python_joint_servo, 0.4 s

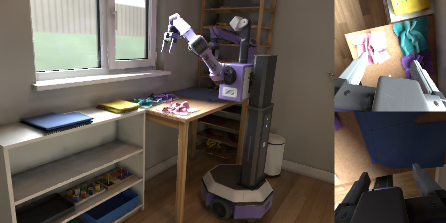R joints 152 42 67 101 4 -130 102, 390 -167 1115, 0 0 -100, 0 -100 0, 94. L joints 170 50 42 90 -1 -151 154, 421 385 1169, 9 25 -97, 94 -34 0, 94. Torso joints 611. Base. Camera -780 1818 1243, 62 -75 -25, -76 -64 3
right.servo_j([2.645, 0.735, 1.178, 1.767, 0.062, -2.262, 1.784])
right.gripper.move(0.094)
left.servo_j([2.969, 0.870, 0.741, 1.563, -0.010, -2.634, 2.682])
left.gripper.move(0.094)
torso.move(0.611)
base.move(0.000, 0.000, 0.000)

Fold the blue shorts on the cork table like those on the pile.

right.servo_j([2.614, 0.751, 1.178, 1.769, 0.000, -2.244, 1.755])
right.gripper.move(0.091)
left.servo_j([2.919, 0.885, 0.804, 1.602, -0.064, -2.592, 2.647])
left.gripper.move(0.091)
